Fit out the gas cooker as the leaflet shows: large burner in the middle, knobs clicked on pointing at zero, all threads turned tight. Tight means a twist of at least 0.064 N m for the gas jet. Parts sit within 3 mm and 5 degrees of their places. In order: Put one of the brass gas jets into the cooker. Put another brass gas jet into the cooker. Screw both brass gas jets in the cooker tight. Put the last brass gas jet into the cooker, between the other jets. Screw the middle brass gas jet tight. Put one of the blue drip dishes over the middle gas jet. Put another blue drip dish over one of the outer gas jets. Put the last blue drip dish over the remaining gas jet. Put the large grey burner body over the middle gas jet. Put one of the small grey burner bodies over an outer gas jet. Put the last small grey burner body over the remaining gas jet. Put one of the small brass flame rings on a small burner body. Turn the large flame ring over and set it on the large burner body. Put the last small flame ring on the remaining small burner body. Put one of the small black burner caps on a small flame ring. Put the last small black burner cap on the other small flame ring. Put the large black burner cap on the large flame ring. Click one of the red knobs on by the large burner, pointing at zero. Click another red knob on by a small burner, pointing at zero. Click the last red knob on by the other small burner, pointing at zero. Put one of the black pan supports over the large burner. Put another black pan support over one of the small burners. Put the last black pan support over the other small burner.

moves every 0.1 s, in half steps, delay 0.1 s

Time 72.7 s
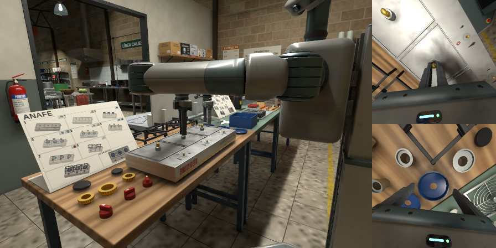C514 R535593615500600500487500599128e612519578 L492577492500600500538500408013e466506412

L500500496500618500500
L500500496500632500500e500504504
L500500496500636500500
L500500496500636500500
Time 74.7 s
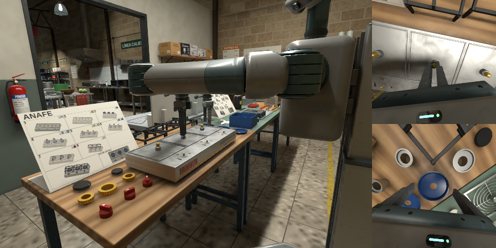C514 R535593615500600500487500599128e612519578 L492577492500600500545500589013e466507411

L500500496500636500500
L500500496500636500500e500504504
L500500496500636500500
L500500496500608500500
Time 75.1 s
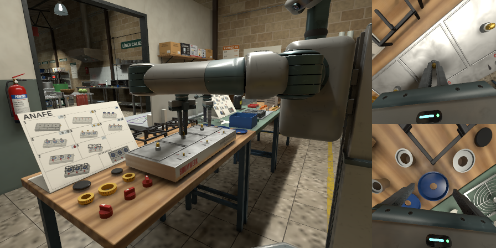C514 R535593615500600500487500599128e612519578 L492577492500600500596500527013e466507412

L500500496500564500500
hold
hold
hold
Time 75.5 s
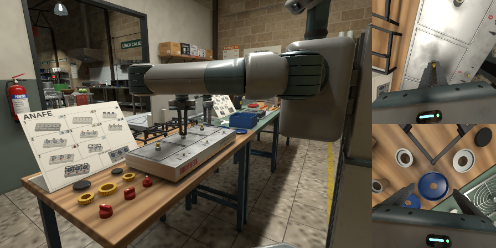C514 R535593615500600500487500599128e612519578 L492577492500600500599500489013e466507412

L502498496500500500511
hold
hold
hold
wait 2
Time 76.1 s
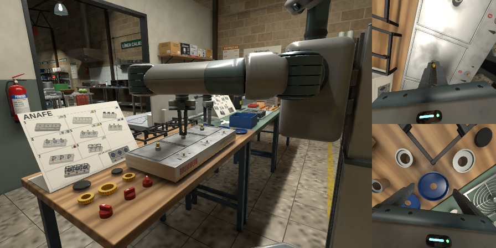C514 R535593615500600500487500599128e612519578 L492577492500600500599500488019e466507411

L500498498
L500498498500470500500
L500498498500426500500e500498504
L502498498500388500500
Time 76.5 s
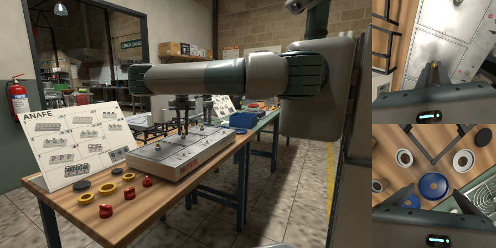C514 R535593615500600500487500599128e612519578 L492578492500600500600500497024e466507411

L502498498500368500500
L502500498500364500500e500502502
L500498498500364500500
L500498498500364500500
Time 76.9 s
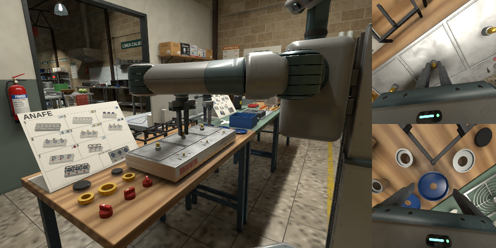C514 R535593615500600500487500599128e612519578 L492578492500600500573500568024e466507412

L502498498500364500500e500500502
L502498498500362500500
L500498498500362502500
L500498496500362500500e500500502
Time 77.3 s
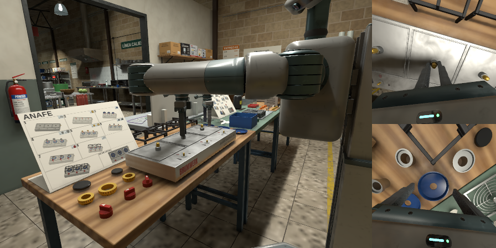C514 R535593615500600500487500599128e612519578 L492577492501600500499500600024e466507411

L500498496500364500500
L500498498500364500500
Re490502499 L502500498500364500500e502500504
L502500498500364500500
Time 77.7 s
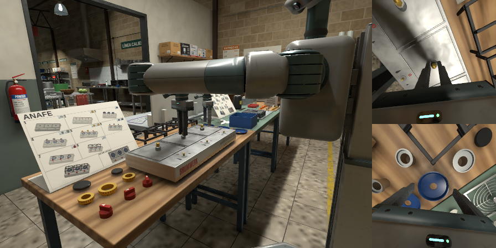C514 R535593615500600500487500599128e612519578 L492578492500600500425500566024e466507411

L502498496500364500500
L502496496500364500500
L500496496500364500500e500502504
Re490506497 L500498498500362500500
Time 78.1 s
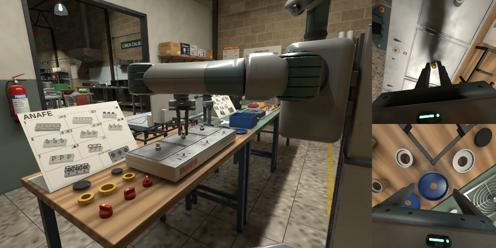C514 R535593615500600500487500599128e612519578 L492578492500600500401500490024e466507411

L500498498500362500500e503500508
L502500498500364500500
L502498498500364500500e500500504
L502498496500364500500
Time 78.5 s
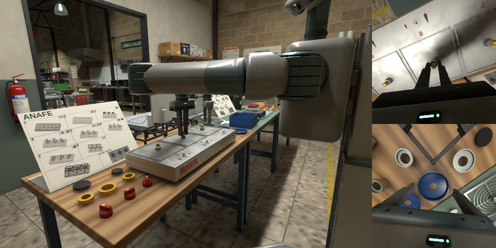C514 R535593615500600500487500599128e612519578 L492578492499600500433499426024e466506412

Re490500499 L500498496500364500500e500498504
L500500496500364500500
L500498498500384500500
L502496498500426500500
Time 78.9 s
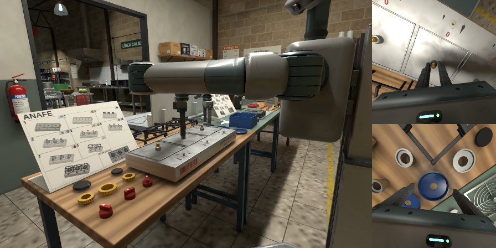C514 R535593615500600500487500599128e612519578 L492578492500600499519499402024e466506412

L502496498502468500476
hold
hold
hold
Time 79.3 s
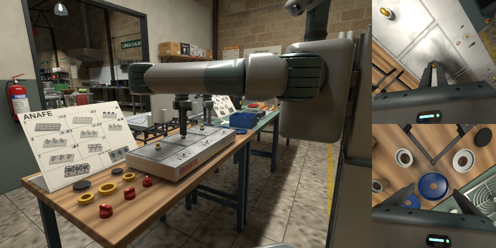C514 R535593615500600500487500599128e612519578 L492578492500600499540500408013e466506412

L502498496500522500500
L502498496500564500500
L502498496500606500500e500502502
Re488504497 L502498496500628500500
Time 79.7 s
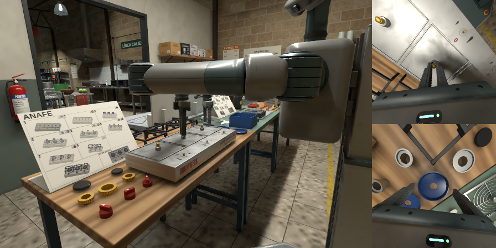C514 R535593615500600500487500599128e612519578 L492578492500600500510500401013e466507412

L502498496500636500500
L502498496500638500500e500502500
L502498496500638500500
L502498496500638500500
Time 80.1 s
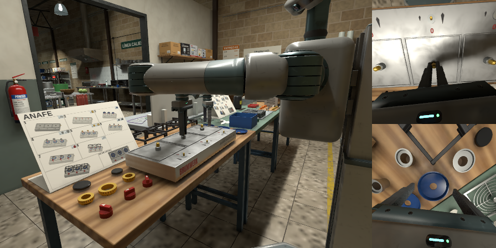C514 R535593616500600500487500599128e612519578 L492578492499600500434500425013e466506412

Re492502497 L502498496500638500500e500500502
L502498496500638500500
L500498496500638500500
L500498496500638500500
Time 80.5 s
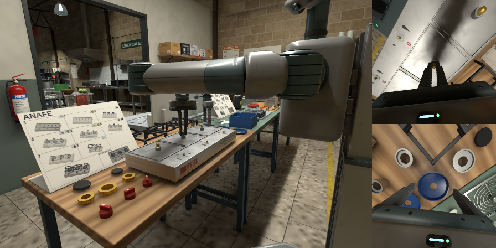C514 R535593615500600500487500599128e612519578 L492578493500600500400500498013e466506411

L500498496500638500500e500502502
L500498496500636500500
L500498496500636500500
L500498496500636500500
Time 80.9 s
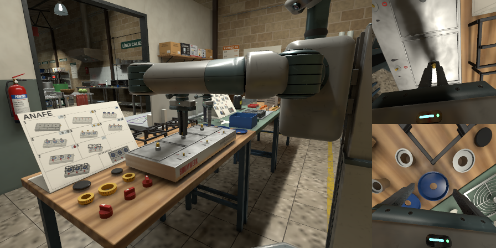C514 R535593615500600500487500599128e612518578 L492578493500600501432500573013e466507411

L500498496500636500500e500502504
L500498496500636500500
L500498496500636500500
L500498496500638500500e500500504
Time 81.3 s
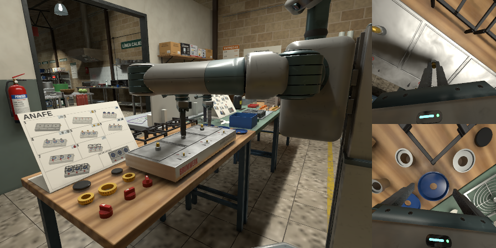C514 R535593615500600500487500599128e612519578 L493578492501600500507500600013e466507411

L500498496500638500500
L500498496500636500500
L500498496500636500500
L500498496500636500500e500500504
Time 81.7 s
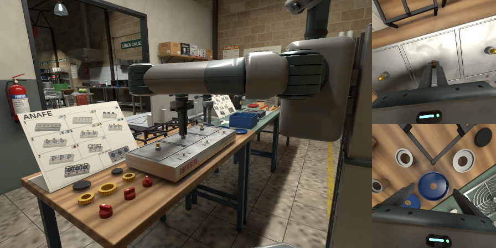C514 R535593615500600500487500599128e612519578 L492578492501600500579500562013e466507411

L500498496500638500500
L500498496500624500500
L500498496500582500500
hold
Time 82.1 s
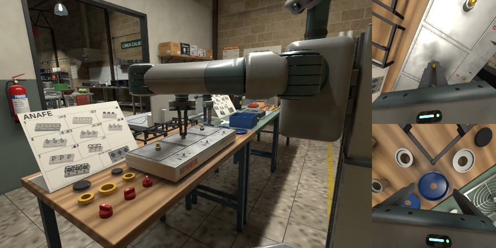C514 R535593615500600500487500599128e612519578 L492578492500600499600500493013e466507412

hold
hold
hold
L500498496500500500511
hold
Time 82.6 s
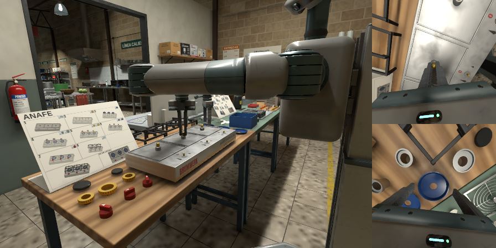C514 R535593615500600500487500599128e612519578 L492578492500600499599500488013e466507412

hold
L502498498
L502498500500484500500
L502498498500444500500e500498504
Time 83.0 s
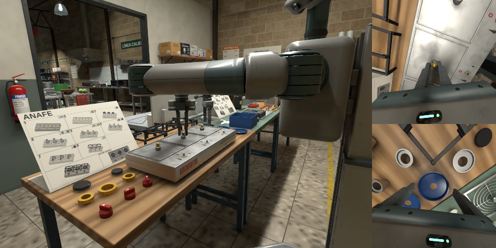C514 R535593615500600500487500599128e612519578 L492578492500600499599500488024e466507412

L502498498502402500500
L502498498502374500500
L502498498500366500500e500502502
L500498498500364500500
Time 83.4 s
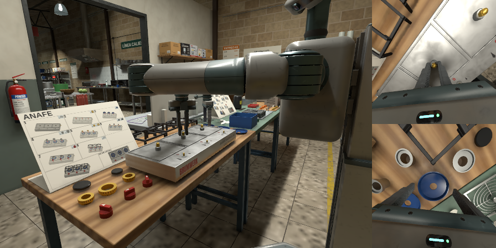C514 R535593615500600500487500599128e612519578 L492578492501600500594499535024e466507411

L500498498500364500500
L502500498500364500500e500500504
L502500496500364500500
L500498498500362500500
